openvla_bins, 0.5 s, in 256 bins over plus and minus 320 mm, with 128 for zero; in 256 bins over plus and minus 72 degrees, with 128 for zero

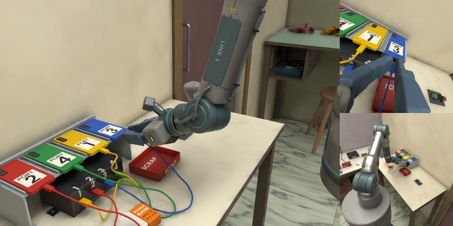R -97 51 869, -71 19 68, 52 -51 69, 10. Camera 526, -1 -91 -41

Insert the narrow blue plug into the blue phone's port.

124 127 131 127 127 129 22
